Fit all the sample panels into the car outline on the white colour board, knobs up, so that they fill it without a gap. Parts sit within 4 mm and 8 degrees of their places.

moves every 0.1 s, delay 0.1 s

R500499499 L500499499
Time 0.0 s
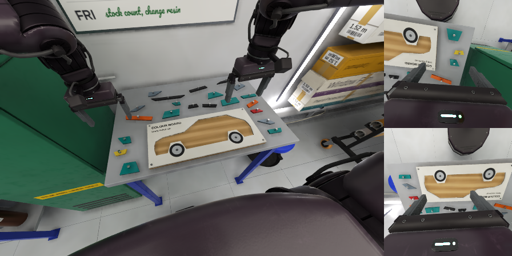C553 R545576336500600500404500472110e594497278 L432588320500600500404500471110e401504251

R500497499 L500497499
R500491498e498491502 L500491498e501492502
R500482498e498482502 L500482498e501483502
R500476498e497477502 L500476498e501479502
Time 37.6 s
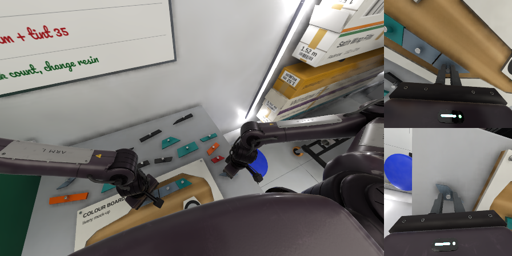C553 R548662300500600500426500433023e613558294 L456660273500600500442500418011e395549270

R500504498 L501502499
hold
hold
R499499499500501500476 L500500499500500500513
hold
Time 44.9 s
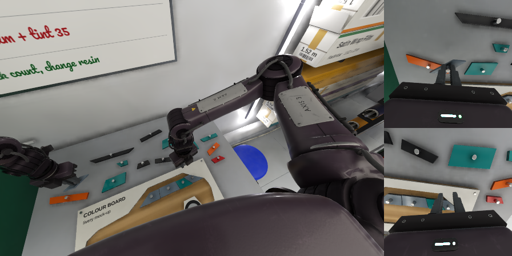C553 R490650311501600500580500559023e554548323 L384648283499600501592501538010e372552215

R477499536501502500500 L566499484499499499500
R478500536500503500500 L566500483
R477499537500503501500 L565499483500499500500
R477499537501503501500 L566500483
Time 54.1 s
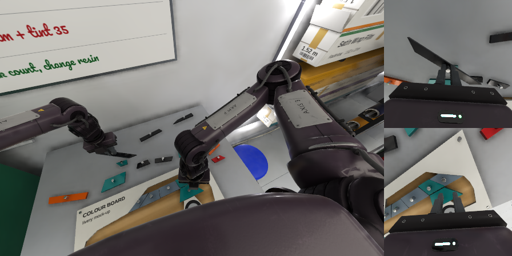C553 R506650287500600500597500477024e566552322 L410648316500600500598500518011e383547255

R528499528500551500500 L556499473500555500500
R528500528501551500500 L556500474500555500500
R528500528501551500500 L556500475500555499500
R527500528500550500500e535500484 L555499474499555499500e522493525
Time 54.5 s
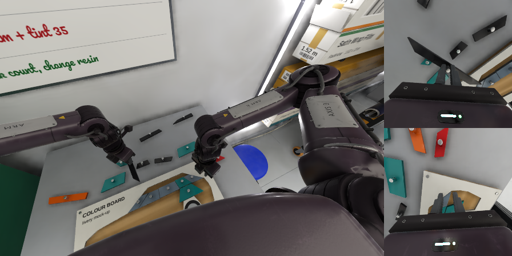C553 R517650300500600500553500415024e585554316 L434648305499600500578501438011e387544261

R526500528500550500500e530498484 L555499474500555500500e527492528
R526500527500551500500e526500484 L555500475500555500500e531494530
R525502524500551499500 L551501476499555499500e532495528
R522506521500550499500 L544503478499553499500e534496525
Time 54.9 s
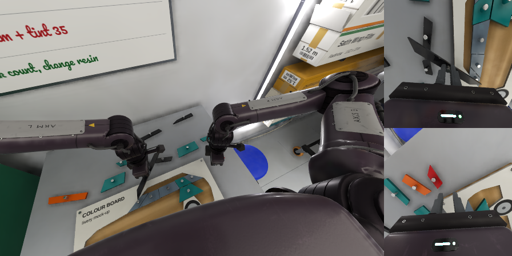C553 R529650313500600500478500402024e598554309 L458648295499600500505500400011e400541274

R515512516501544500500 L532507484500547500500
R509515511501535500500 L520510489500539500500
R504510505500520500500 L510507494500523499500
R500503500500507500500
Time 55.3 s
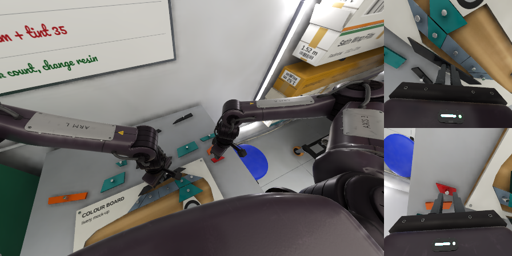C553 R534655319500600500429500429024e600556306 L469650289499600500447499415011e409540280

R499499498
hold
hold
hold
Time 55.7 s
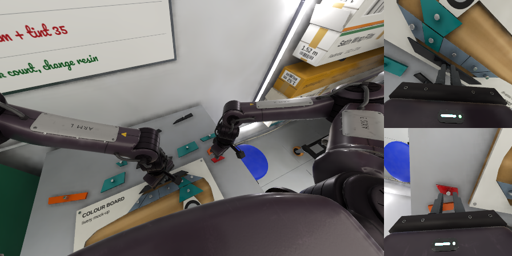C553 R535656320500600500425500434024e601557306 L471651289500600500441500419011e410540280

hold
R498499498 L498499498
L498499498
hold
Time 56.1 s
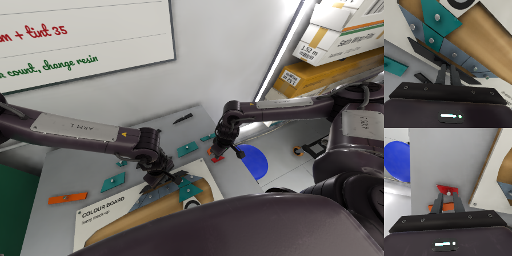C553 R535656319500600500425500434024e601557306 L470651288500600500441500419011e410540280

hold
hold
R500502498 L497508498511500507500
R500505498 L495515497521500513500
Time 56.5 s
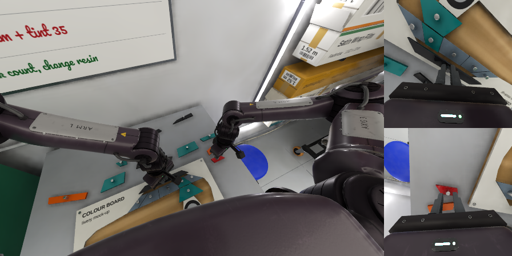C553 R535656319500600500425500434024e601557306 L470651289498600502442501419011e410540280

R500506498 L498514497516500509500
R500505499 L501510498506500503500
R499505499 L502506500
R498504499 L504502499
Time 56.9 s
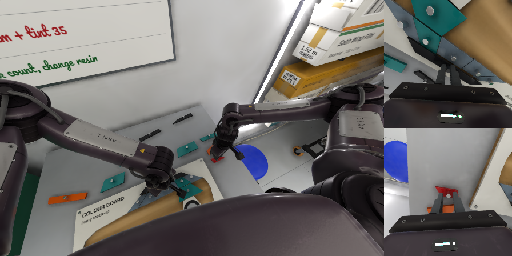C553 R534659319500600500425499434024e600558307 L470657288488597520441509420011e421544286

R499504499 L503500499500501498500
R500504499 L501500499501501497500
R500504498 L499501498
R499504498 L499501497498499498500
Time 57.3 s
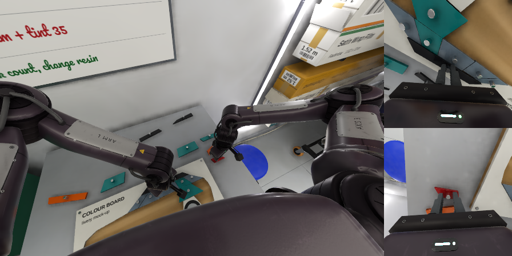C553 R535661319500600500425500434024e600559307 L471658288490597521441511420011e420545286

R499504499 L498504498488499495500
R499503499 L499505501480500491500
L499503502485501492500
hold
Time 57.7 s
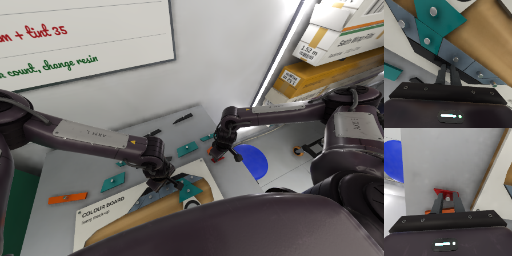C553 R535663319500600500425500434024e599560307 L470660289500600500441500419011e412546282

hold
hold
hold
hold
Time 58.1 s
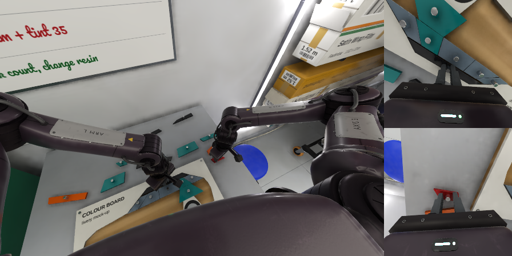C553 R535662319500600500425500434024e599560307 L470660289500600500441500419011e411546282

L498500498
L498500498
hold
hold
R500499499501500500476 L500500499500500500513
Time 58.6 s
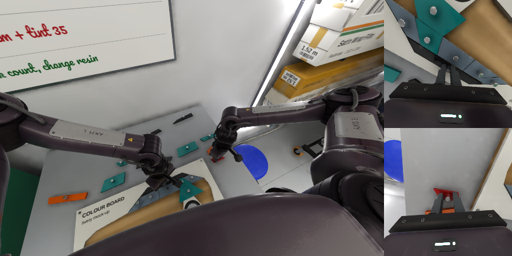C553 R535662319500600500425500434024e599560307 L470660288500600500441500419011e411546282

hold
hold
R499500499
hold
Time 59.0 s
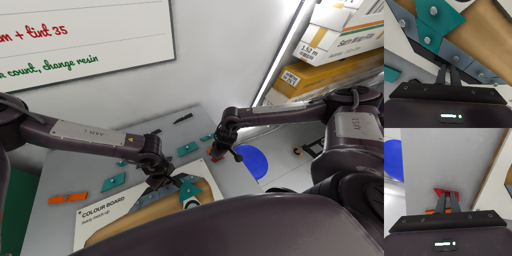C553 R535662319500600500425500434011e600560307 L470660288500600500441500419023e412546282

L499500499
R499497499 L499497499
R499485499e500491501 L499485499
R499471498500498499500 L499473500500498500500
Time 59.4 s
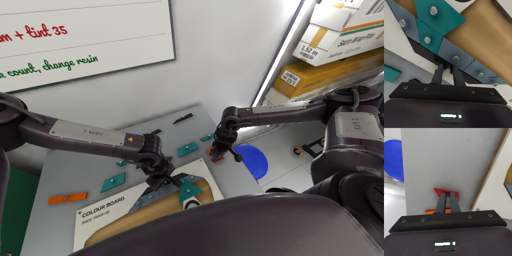C553 R535660319500600500425500434010e600558306 L470657288500600500441500419024e411544281

R497468494500486499500 L495478507500490500500
R493473490500472500500 L491490515500481500500
R489482487499458500500 L486494528500473500500
R486489483499449499500e487492509 L482494537500467500500
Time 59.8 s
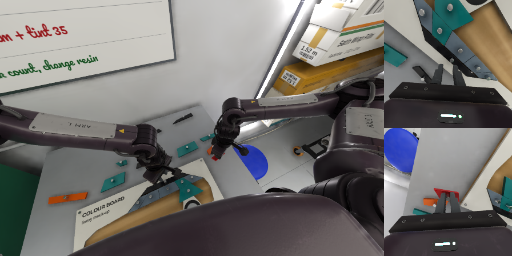C553 R532649316500600500457500410010e600554307 L467651296500600500464500407024e407541279

R483494480500445500500e484494512 L478495544500464500500
R482498478500444500500e483495512 L477498546500463500500
R482499476500444500500 L477499547501463500500
R482499476500445500500 L477499547501464501500
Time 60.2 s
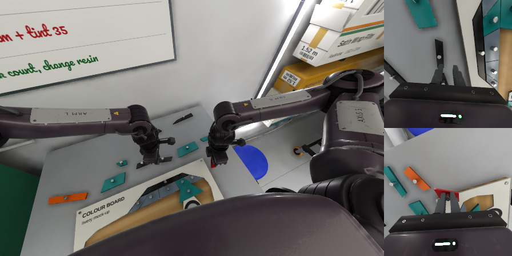C553 R525647307500600500539500408010e592551312 L457650316500600500520500402024e405544278

R483500477500445500500 L477499547500464501500
R483500477499444500500e473497513 L477499548500464500500
R482499477499444500500e470494513 L477500548501464500500
R482499478500445501500e470496511 L477500547501464500500
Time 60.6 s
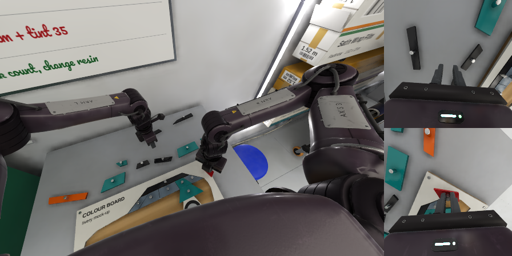C553 R517648297500600500595499469010e581551317 L447651338500600499569499427024e410549281

R484502479500445501500e471499509 L479502543501464500500
R487504481500446500500e472500507 L482505537501465501500
R490506486500451500500e477501505 L487511528501469501500
R493509490499460500500e484502504 L491515518501475501500
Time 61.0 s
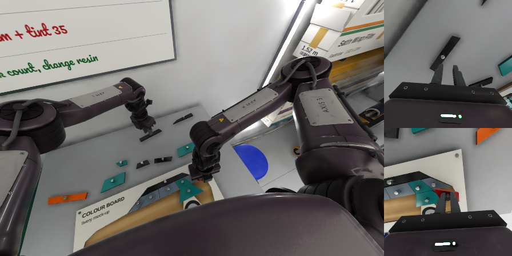C553 R511648289500600500588499547010e569548321 L439652354500600499596500472024e423556286

R497506495499477501500 L496510508501485500500
hold
R500500498 L500500497
R499499498501500500500 L499498498
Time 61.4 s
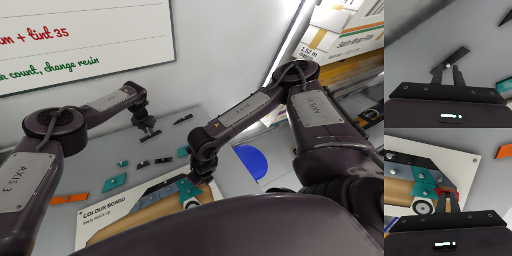C553 R510653288499600499577501564010e568551321 L438657357500600500599500485024e427561287

hold
hold
hold
hold
L501499497
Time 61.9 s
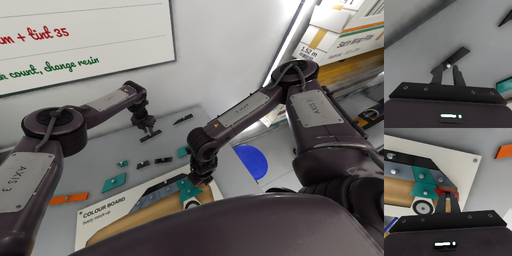C553 R510653288500600500577500564010e567551321 L438657357500600500599500484024e427561287

L501498496
hold
hold
hold
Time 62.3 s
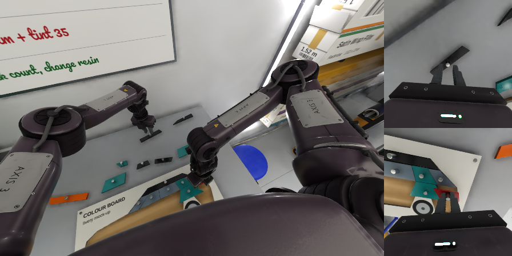C553 R510653288500600500577500564010e567551321 L438657357500600500599500484024e427561287

R503508498504501495500 L500504498
R504516497507502491500 L500508498
R501516497506501493500 L499509497
R499511498 L499508497
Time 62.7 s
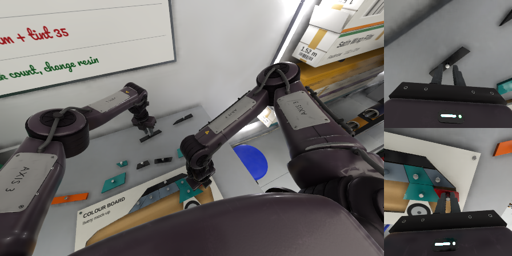C553 R511658287508599507578489562010e556555322 L438660357500600500599500484024e428563287

R498505499 L500507498
R497502499499500501500 L501506498
R497503499496500505500 L501505497
R499505500493500508500 L500505497
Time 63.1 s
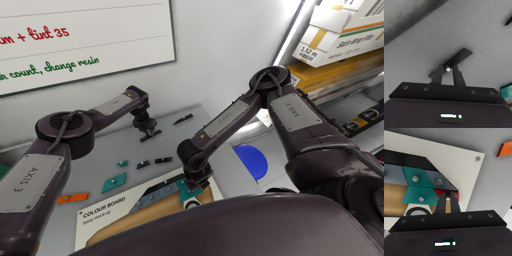C553 R510660288506600505578492562010e558557322 L438663357500600500599500484024e430565288

R501504500495500507500
hold
L500499497
hold
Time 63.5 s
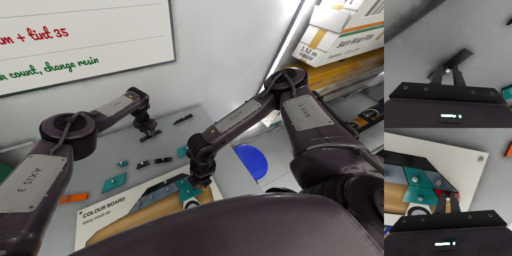C553 R510661288500600500578500562010e565557321 L438664357500600500599500484024e430566288

hold
hold
R500500499500500500513 L500499497500500501476
hold
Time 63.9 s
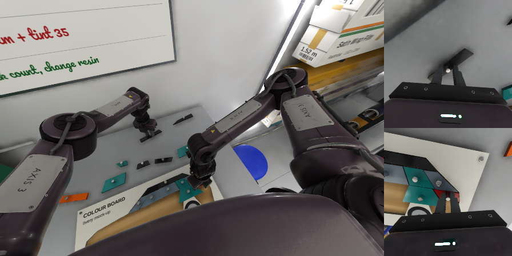C553 R510661288500600500578500562010e566557321 L438664357500600500599500484024e431566288

L500499497500500500500
hold
hold
hold
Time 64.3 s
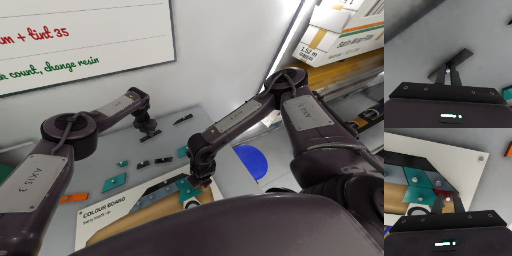C553 R510661288500600500578500562023e566557321 L438664357500600500599500484011e431566288

hold
hold
R500492499 L500490497
R500477499 L500476497
R506474499500502500500 L502469492500495500500
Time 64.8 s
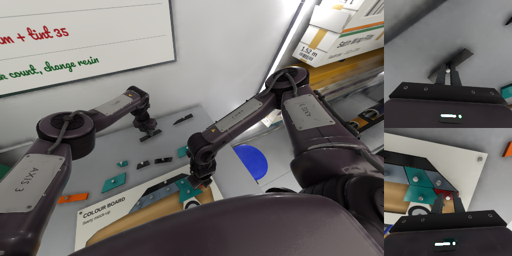C553 R511659288500600500578500562023e566556321 L438662357500600500599500484011e430565287

R517486500500506499500 L508471483500487500500
R532494502500510499500 L516477472500479500500
R548493505500514500500e560491478 L524483463500472500500e472489489
R557493506500515500500e574490464 L528490457500469500500e478485492
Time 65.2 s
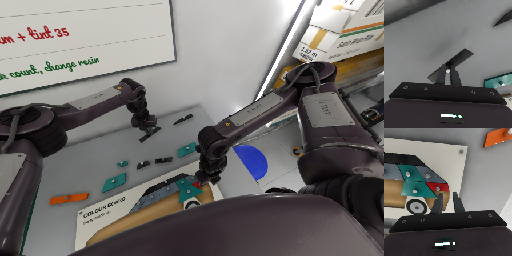C553 R524652290500600500586500550023e585550316 L445650347499600501599500514011e415556283

R559496506500514500500e574493453 L530496454499469500500e486486494
R558499506500513500500e570499441 L529499454499471499500e489494494
R555500505500513500500 L527500457499473499500e493496496
R552500505500513499500 L525501458499473500500e497498499
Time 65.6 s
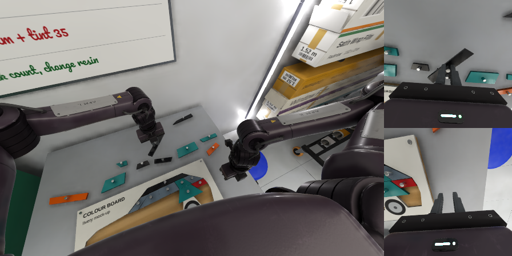C553 R549651293499600500595501532023e616550289 L457649328500600501583500555011e408551280

R552499507500513499500 L526500457499472500500e500496500
R556500510500514499500e526517423 L528499455500471500500e501500501
R562500510500515500500e514503431 L531500452500469500500e504507503
R568499505500515499500e506491440 L532500450500467500500e510502506
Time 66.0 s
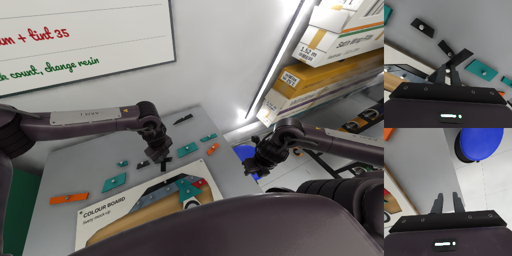C553 R570651297499600500599501514023e627558263 L468649311500600501557500582011e407551280

R571499503501515498500e501490448 L533500448499466500500e518497510
R570499505501516499500e498488463 L534499447499466500500e523498511
R567499507500516500500e499491486 L532500449500466500500e527501512
R560499507500516500500e498495489 L529501454500466500500e531501512
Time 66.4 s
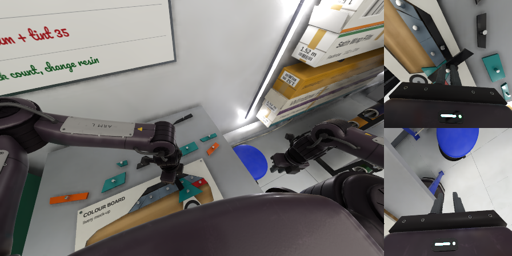C553 R604651300500600499599500488023e628552238 L485649287499600500503500600011e417551286

R550500506501516499500e499500492 L524502461500467500500e528502509
R536500503501514499500 L517502471500471499500e525499507
R521500501500510499500 L510502481500478499500e516499504
R508499500 L503501491499489500500e508500502
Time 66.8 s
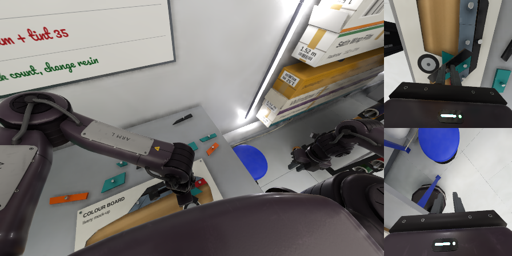C553 R620652302500600500595500469023e627552235 L492650274500600501464499593011e426551289

hold
hold
hold
hold
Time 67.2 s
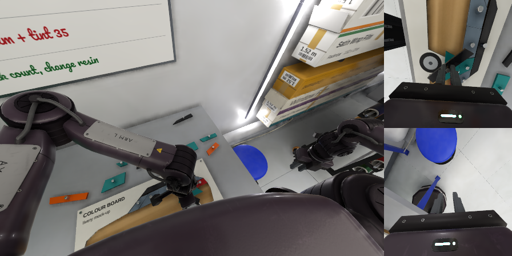C553 R621651302500600500594500467023e627552235 L493650273499600500459500591011e428551289

hold
L499500499
L499500500
hold
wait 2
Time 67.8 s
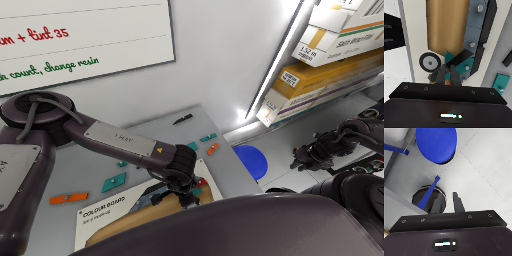C553 R621651302500600500594500467023e627552235 L493650274500600500459500591011e428551289

B500500502
B500500508
B499500519
B499501531
B498501541
